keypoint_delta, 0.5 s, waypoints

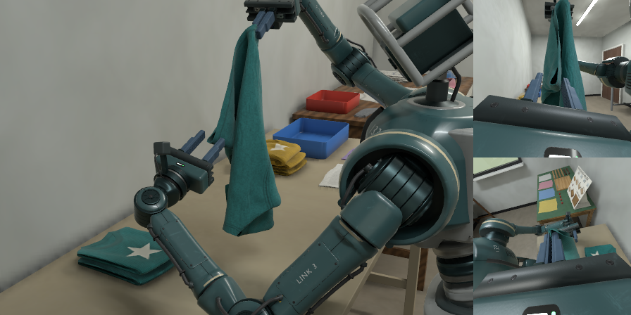R 43 122 1256, -37 48 -80, -91 1 42, 3. L -54 338 1184, 50 -41 76, 86 22 -45, 38. Base. Camera 676, 0 30 95, 100 0 0

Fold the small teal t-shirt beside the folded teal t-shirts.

R500500500496500502504500498 L502499502490497504506501496 B500500500
